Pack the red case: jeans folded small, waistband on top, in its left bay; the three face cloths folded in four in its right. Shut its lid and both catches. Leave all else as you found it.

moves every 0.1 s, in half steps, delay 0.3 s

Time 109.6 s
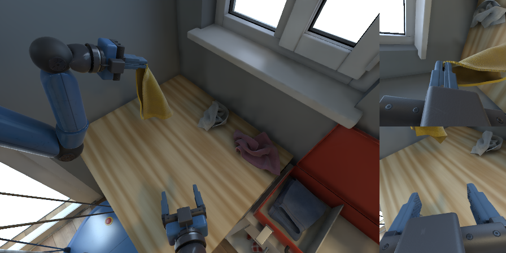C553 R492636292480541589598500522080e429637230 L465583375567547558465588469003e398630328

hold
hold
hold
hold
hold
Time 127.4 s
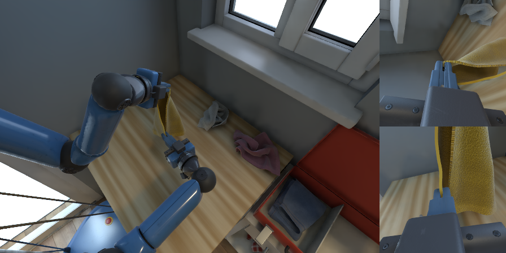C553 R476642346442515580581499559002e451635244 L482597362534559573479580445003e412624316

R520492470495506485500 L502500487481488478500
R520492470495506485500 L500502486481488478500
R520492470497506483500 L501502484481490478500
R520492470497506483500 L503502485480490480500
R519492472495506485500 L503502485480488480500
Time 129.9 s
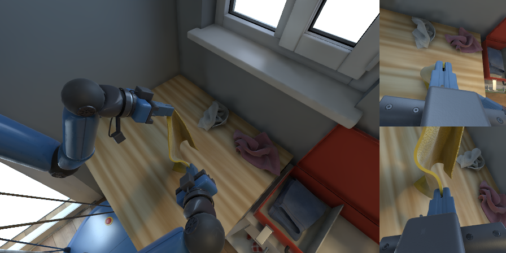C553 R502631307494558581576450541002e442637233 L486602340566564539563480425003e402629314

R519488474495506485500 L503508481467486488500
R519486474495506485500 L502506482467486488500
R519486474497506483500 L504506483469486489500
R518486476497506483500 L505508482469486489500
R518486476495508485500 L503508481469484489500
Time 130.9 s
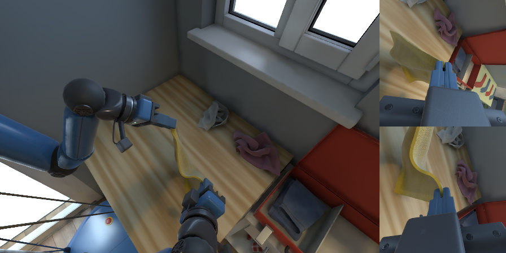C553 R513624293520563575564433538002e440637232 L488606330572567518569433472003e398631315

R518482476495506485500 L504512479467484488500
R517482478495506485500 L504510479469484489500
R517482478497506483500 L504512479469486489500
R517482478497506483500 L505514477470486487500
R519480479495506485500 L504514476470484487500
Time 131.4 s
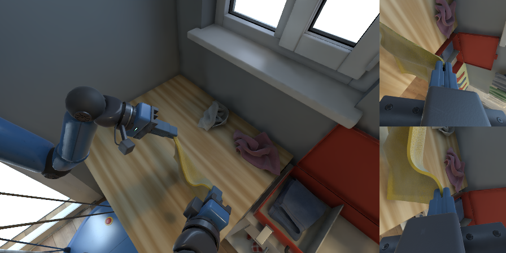C553 R518619286534562571556426538002e440637232 L490609324577563509563422504003e392633314

R518480480495506485500 L504512476469486489500
R514484483497506486500 L505510482473488490500
R509488487498504489500 L504508486481492492500
R504494493 L503502492491496496500
hold
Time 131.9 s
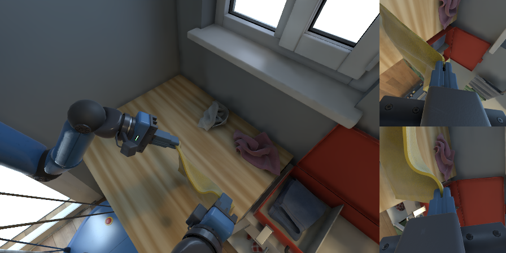C553 R522614280546559566547420538002e440637231 L491612318583556503552422535003e384635313

hold
hold
hold
R499498502
hold
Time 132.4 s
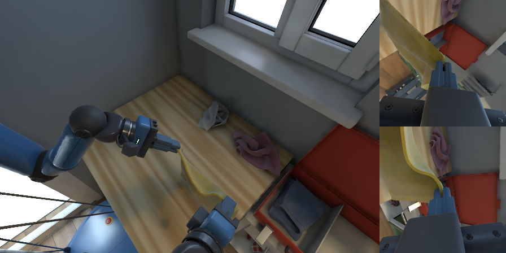C553 R523613279549558565545419538002e440637231 L491613316584554502549423541003e383635313

hold
hold
hold
hold
hold
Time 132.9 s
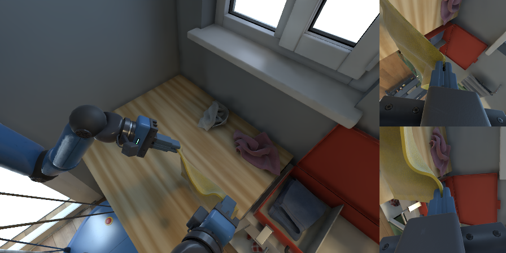C553 R523613279549558565545419538002e440637231 L491613316584554502549423541003e383635313

hold
hold
hold
hold
hold
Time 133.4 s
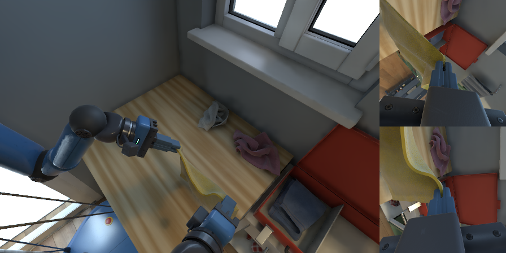C553 R523613279549558565545419538002e440637231 L491613316584554502549423541003e383635313

hold
hold
hold
hold
hold
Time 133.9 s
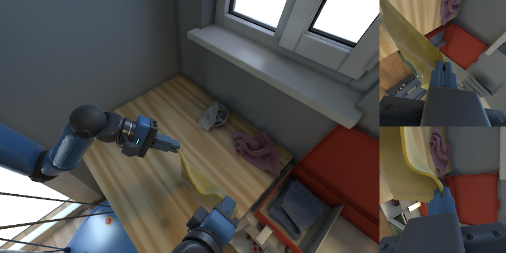C553 R523613279549558565545419538002e440637231 L491613316584554502549423541003e383635313

R496510507497500501500 L490506512
R493520514496500502500 L482514524
R500526522498500503500 L484520528
R512526525 L491524528
R526524526 L509526530
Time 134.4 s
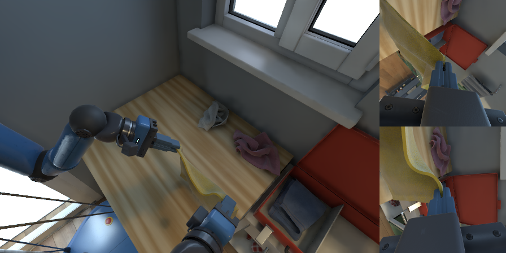C553 R523615280549559564545420539002e439637231 L490614318584555502549423541003e381636313

R533522529 L528524530500498500500
R536524529 L537524531
R535526528 L538524532
R530528527498500499500 L534528532
R528528526 L530530527
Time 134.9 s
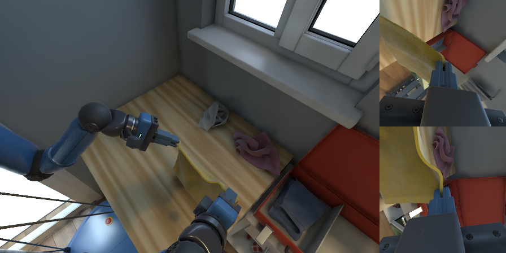C553 R528622287548560564547421540002e441637232 L492621326584555502549423542003e380636315

R527528525 L528530526
R527530525 L528532526
R528532523 L530534527
R526534522 L528534526
R525534521 L527536525
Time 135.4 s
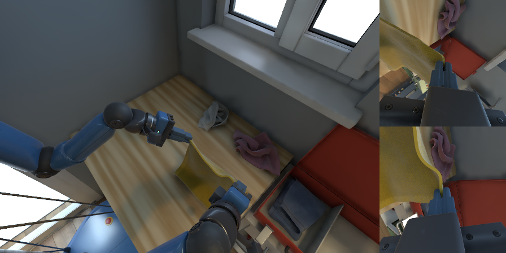C553 R537630295548561564547421540002e446636234 L502629334584555502549423542003e385635317

R523536520 L525538524
R523536520 L525538521
R521536519 L521538519
R516532515 L516534515
R511524509 L512526510
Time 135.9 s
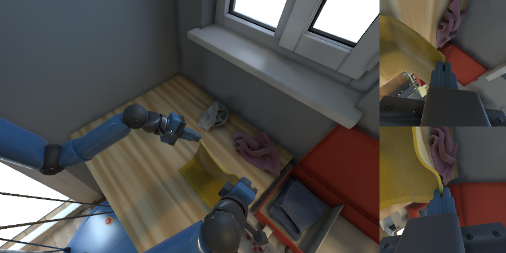C553 R544640301548561564547421540002e449636236 L510639341584555502549423542003e388634319

R504512505 L506512506
L501502503
hold
hold
hold
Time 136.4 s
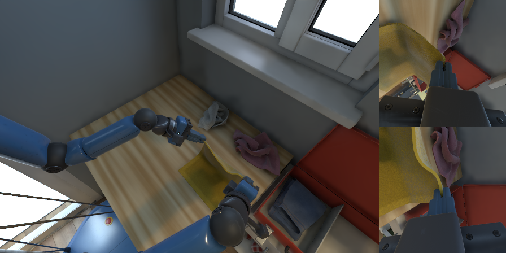C553 R548646304548561564546421540002e450636236 L513646344584555502549423542003e390633320

hold
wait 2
R490506489499502502500 L490506489501498503500
R482514476495502504500 L479514477501494506500
R471524467492502504500 L470524469502492508500
R463532461489504505500 L464532464502490508500
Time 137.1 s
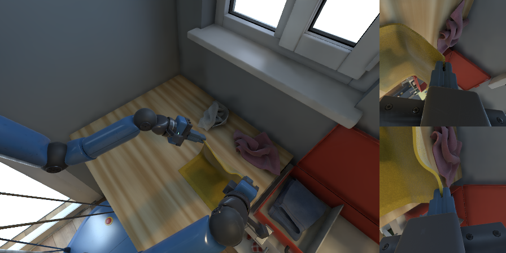C553 R547647303548561563547422540002e449636236 L512647343583555503549424542003e389633319

R460540462491502506500 L460540462499494509500
R463544466493500507500 L461544465495498508500
R466548468493500507500 L463548469493500507500
R467550471493500507500 L467552471493500507500
R469554475492500509500 L470554473493500507500
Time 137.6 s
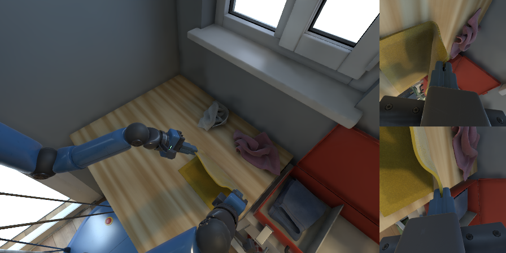C553 R537656293545568558552428545002e439637232 L503656334578562507552428545003e380636315

R472554477492500509500 L472554477495500508500
R480548482493500507500 L480548482495500508500
R489536488494500506500 L489536488495500504500
R494520494 L494520494
R497508498 L497506498499502502500
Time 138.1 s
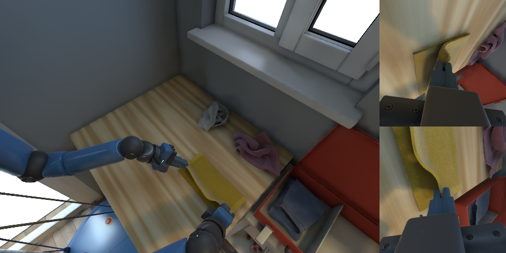C553 R530670287540575553557434549002e431637229 L495670327574567504557434549003e373637313

hold
hold
hold
R500496500500500500513 L500498500500498500513
L500496500
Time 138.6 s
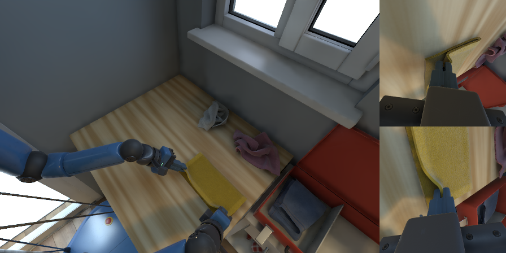C553 R529673286539576552558436550002e431637229 L494673327573568502558436550003e372637313

R500496500 L500496500500500500500
R500496500
R496494495 L493496500
R490494486 L484492499
R484490480 L475490498
R482484476 L469486499
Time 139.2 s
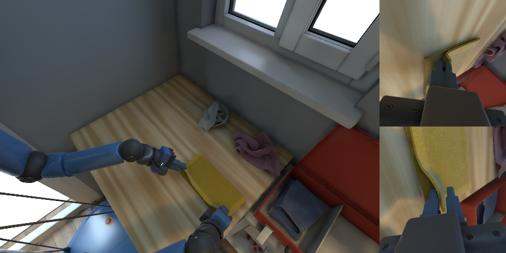C553 R529672286539576552558436550015e431637229 L494672327573568503558436550003e372637313

R482478473 L468478498
R482474476 L469472499
R489478488499506504500 L479476503505506503500
R496484499499512509500 L487484508512510508500
R497486508500516512500 L490484515517514511500
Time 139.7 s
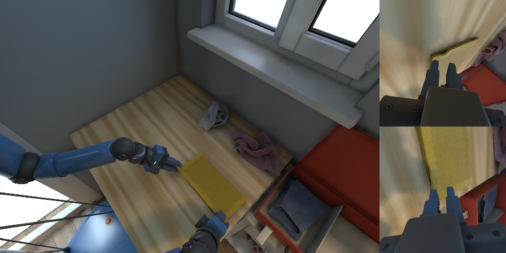C553 R524668280539576552558436550015e425636227 L487668326573568503558436550016e365637312

R495484511500520514500 L488478518520520513500
R493482514501522517500 L488476518522522514500
R495482516500524519500 L487478520523520515500
R495484516498524518500 L487480523523520515500
R492486516499522516500 L489480524522520514500
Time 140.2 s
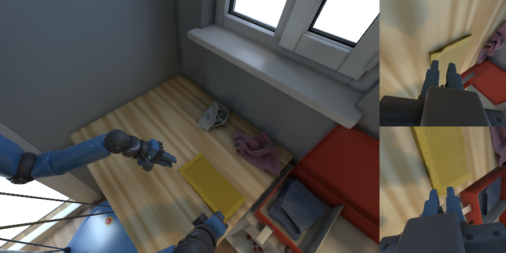C553 R522663281538580546571442541015e428637227 L483662330567574503569435532016e367637312

R492486519501522517500 L489482524522520514500
R491486521501522517500 L491480525523520515500
R490488522499522516500 L491484525523520515500
R490492522498522518500 L491486528522520514500
R490492522500522519500 L491488528522520514500
